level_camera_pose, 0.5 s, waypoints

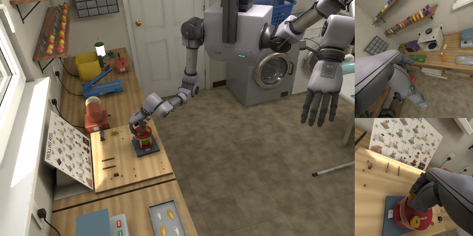R -280 973 1221, 1 100 -1, -99 1 16, 13, tips 15 31 124, 22 60 125, 5 59 125, -12 42 56, -28 39 51. L 348 491 681, 0 100 0, 48 0 88, 96, tips 15 12 123, 26 -105 124, 5 -106 125, -16 -106 122, -40 -102 103. Base. Camera 1127, -4 59 81, 100 7 0
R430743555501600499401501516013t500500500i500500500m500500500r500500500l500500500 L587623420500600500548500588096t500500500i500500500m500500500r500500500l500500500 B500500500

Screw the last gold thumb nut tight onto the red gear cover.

R430743556500600500434501575001t501521493i499490496m500490495r500501499l500501499
